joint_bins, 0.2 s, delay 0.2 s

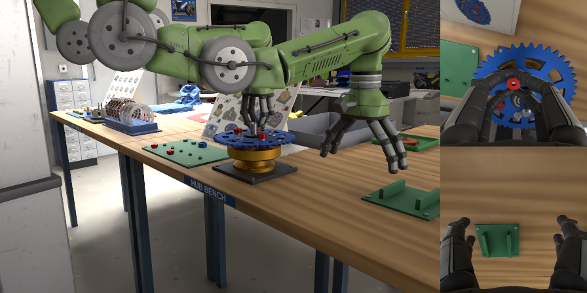R joints 28 -15 77 43 131 132 23, 459 -402 960, 0 0 -100, 16 99 0, 126, tips 19 -81 143, 18 80 143, -18 81 143, -18 -81 143. L joints -26 23 66 2 36 -111 154, 568 -41 976, 0 0 -100, 3 -100 0, 0, tips 19 5 146, 18 -6 146, -18 -6 146, -18 6 146. Torso joints 791. Base. Camera -272 -695 1183, 70 67 -25, 69 -72 -3

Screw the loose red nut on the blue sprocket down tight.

128 128 128 128 128 128 128 255 128 128 128 128 128 128 128 128 128 128 128 128 128 127 121 140 132 121 41 0 128 126 127 128 131 126 128 131 126 128 125 126 128 128 128 128
